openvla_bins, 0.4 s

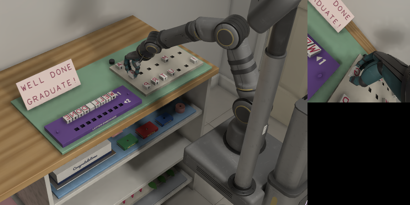R -83 -118 1743, -3 75 66, -68 -50 53, 24, tips 13 20 104, 18 57 106, 4 58 105. Base. Camera 1146, 3 -75 -66

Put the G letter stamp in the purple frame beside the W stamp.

110 170 83 128 128 128 29 128 128 128 128 128 128 128 128 128 128 128 128
